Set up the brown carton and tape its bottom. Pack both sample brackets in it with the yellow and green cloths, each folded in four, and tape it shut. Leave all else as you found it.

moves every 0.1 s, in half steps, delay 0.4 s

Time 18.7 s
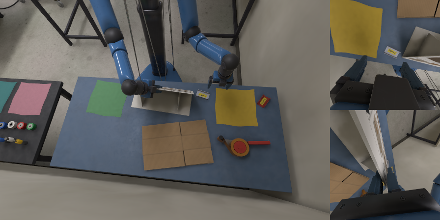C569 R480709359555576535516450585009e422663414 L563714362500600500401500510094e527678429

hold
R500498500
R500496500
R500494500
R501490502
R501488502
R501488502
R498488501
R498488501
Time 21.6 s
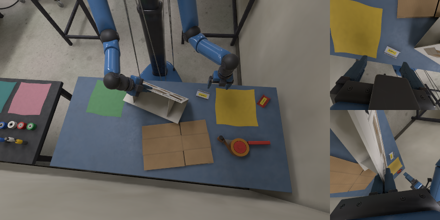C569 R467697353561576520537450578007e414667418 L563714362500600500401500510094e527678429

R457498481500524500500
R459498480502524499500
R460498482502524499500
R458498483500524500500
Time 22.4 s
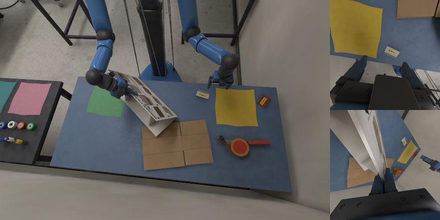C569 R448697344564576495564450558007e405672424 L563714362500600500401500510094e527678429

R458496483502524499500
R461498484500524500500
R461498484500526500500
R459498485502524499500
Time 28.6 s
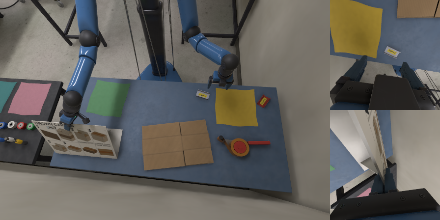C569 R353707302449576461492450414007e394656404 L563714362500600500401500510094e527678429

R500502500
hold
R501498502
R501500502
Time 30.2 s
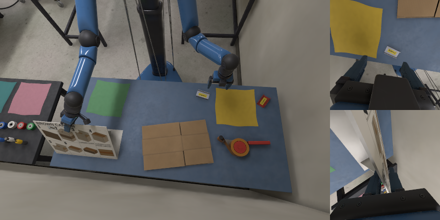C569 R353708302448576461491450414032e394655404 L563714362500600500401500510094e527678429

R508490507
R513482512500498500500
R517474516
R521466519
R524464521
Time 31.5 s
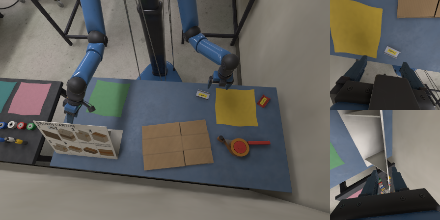C569 R365695312451577458500452412034e398665414 L563714362500600500401500510094e527678429

R538494537513468503500
R536500531515470504497
R535506525515470504500
R535512521513468503497
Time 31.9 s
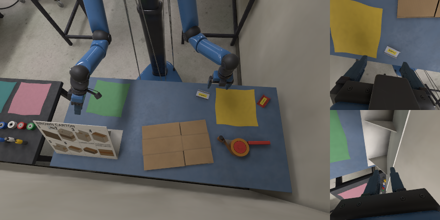C569 R375691322460580456521461410026e401671422 L563714362500600500401500510094e527678429

R532514520513468503500
R532512520513470503497
R532512520513470503500
R532514520513468503497
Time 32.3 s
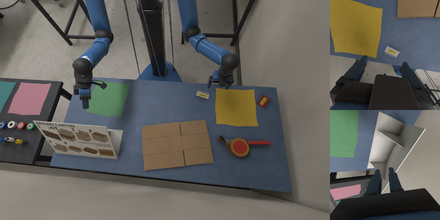C569 R383691328469584455544471415020e402674427 L563713362500600500401500510094e527678429

R532514520513468503500
R532514520513470503500
R532514520513470503500
R533514521514468502495
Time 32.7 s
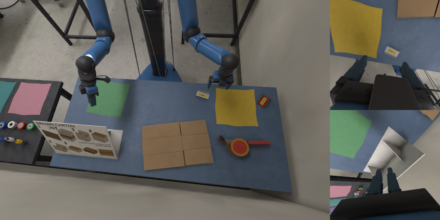C569 R391694332478588457564480426014e403675430 L563713362500600500401500510094e527678429

R531512522514468502500
R531512522513470504500
R532514520513470503500
R532514520513468503500
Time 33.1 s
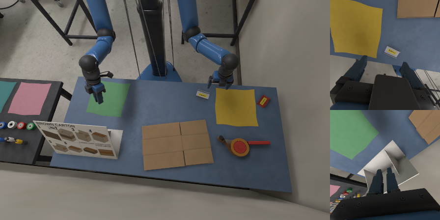C569 R397697336485591461578487439014e404676432 L563714362500600500401500510094e527678429

R531512522513468503500
R531512522513470503492
R527512518511474504500
R521510516510478502500
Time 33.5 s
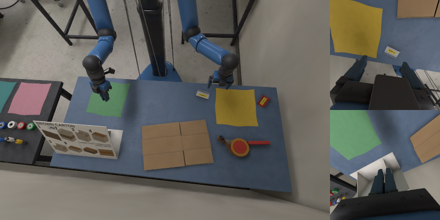C569 R405700340492594468591494459008e405677433 L563713362500600500401500510094e527678429

R517506512507484501500
R511504508504490500500
R504502504503494501500
hold
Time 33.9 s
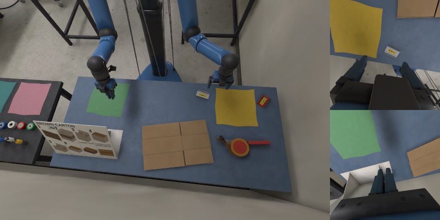C569 R412703345497597476599499483008e406677433 L563714362500600500401500510094e527678429

hold
hold
hold
R500502500 L500502500
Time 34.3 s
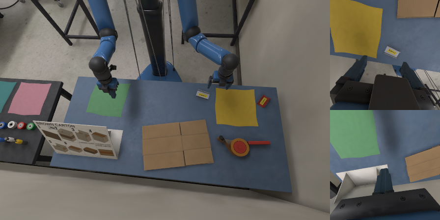C569 R414704347498598479600500490000e407677433 L563714362500600500401500510094e527678429

R500512500e500514500 L500512500e500514500
R500526500e500530500 L500528500e500530500
R500538500e500540500 L500540500e500540500
R499548498e499542503 L500548500e499542503
R500552500e500542504 L500550500e499542503
R501544502e499540503 L500544500e498540501
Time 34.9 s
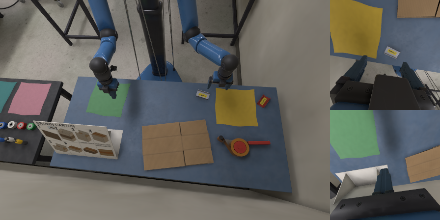C569 R414706347498598479600500490000e407678433 L563716362500600500401500510094e526679429

R501538502e500540500 L499538503e500540500
R498536501e500540500 L499536503e500540500
R498536501e499540498 L500536500e500540500
R500538500e500540500 L500538500e500540500
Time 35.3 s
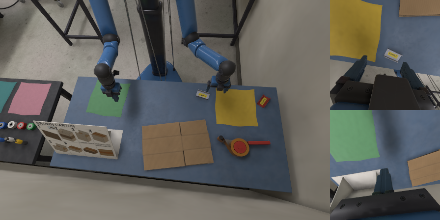C569 R414717346498598479600500490000e407687433 L563727361500600500401500510094e526688429

R500540500e500540500 L500540500e500540500
R500540500e500540500 L500540500e500540500
R500536500e500540500 L500536500e500540500
R500526500e500538496 L500526500e501538497
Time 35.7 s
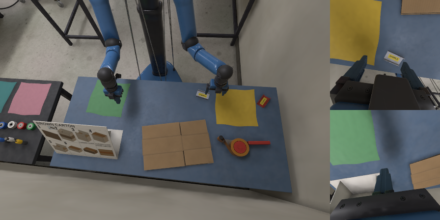C569 R414725347498598479600500490000e407696433 L563734362500600500401500510094e526697429

R500512500e500524496 L500512500e501524497
hold
hold
hold
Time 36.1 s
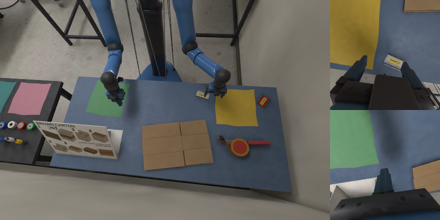C569 R414734347498598479600500490000e407705433 L563744362500600500401500510094e526706429

hold
L495502494
L487502484498498501500
L479502471497496499500
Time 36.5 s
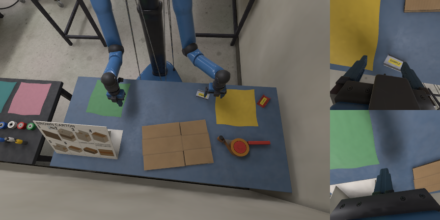C569 R414735346498598479600500490000e407708432 L563745362500600500401500510094e527709429

L471504461496494500500
L464504451496492500500
L458506443494492501500
L454506440493492499500
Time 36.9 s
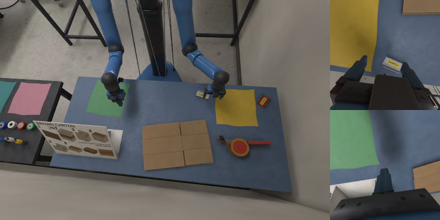C569 R414735346498598479600500490000e407708433 L562745360500600499400500510094e526709428

L457506441493492499500
L457506441494492501500
L457504441494492501500
L457504441493492499500
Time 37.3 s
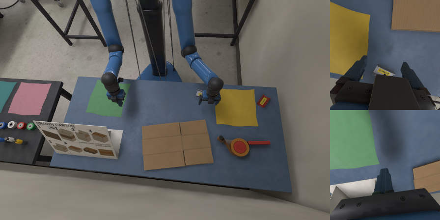C569 R414735346498598479600500490000e407708432 L553746348500600495400500503094e524707423

L457506441493492499500
L459508445494494501500
L466510450496494500500
L475514459496494500500
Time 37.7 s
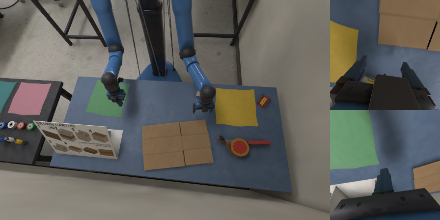C569 R414735346498598479600500490000e407708432 L542748335501600491400500497094e522704417

L481518467
R501500502 L490522476
L496524479
L498526483
